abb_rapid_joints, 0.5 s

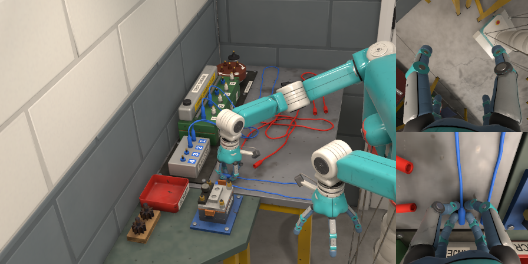R joints 67 15 -43 61 50 -98 16, 568 -96 813, 7 -2 -100, 87 49 5, 18, tips 0 -14 123, 15 0 123, 0 17 124, -19 0 123. L joints 120 97 -110 132 -71 78 -39, 328 346 984, 0 -1 -100, -1 -100 1, 126, tips 0 73 123, 73 0 123, 0 -73 123, -73 0 123. Torso joints 387. Base. Camera 528 1243 1881, 8 -83 -55, -100 -4 -9
T_ROB_R: MoveAbsJ [66.7,15.4,-43.3,61.3,49.9,-98.2,16.3], vmax, fine, tool0;
T_ROB_R: g_MoveTo 17.7;
T_ROB_R: Set_thumb [0.0,-14.3,123.1];
T_ROB_R: Set_index [15.3,0.0,123.0];
T_ROB_R: Set_middle [0.0,16.9,123.6];
T_ROB_R: Set_ring [-18.5,0.0,123.3];
T_ROB_L: MoveAbsJ [119.9,96.9,-110.4,132.3,-71.1,78.0,-38.7], vmax, fine, tool0;
T_ROB_L: g_MoveTo 126.1;
T_ROB_L: Set_thumb [0.0,72.7,123.1];
T_ROB_L: Set_index [72.8,0.0,123.1];
T_ROB_L: Set_middle [0.0,-72.8,123.1];
T_ROB_L: Set_ring [-72.8,0.0,123.1];
Set_torso [386.8];
Set_base [0.0,0.0,0.0];

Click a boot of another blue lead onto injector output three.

T_ROB_R: MoveAbsJ [66.6,15.4,-43.4,61.2,49.8,-98.0,16.2], vmax, fine, tool0;
T_ROB_R: g_MoveTo 0.0;
T_ROB_R: Set_thumb [0.0,1.8,116.6];
T_ROB_R: Set_index [-5.5,0.0,112.6];
T_ROB_R: Set_middle [0.0,-1.5,113.5];
T_ROB_R: Set_ring [0.2,0.0,114.1];
T_ROB_L: MoveAbsJ [119.9,96.8,-110.3,132.3,-71.1,78.0,-38.7], vmax, fine, tool0;
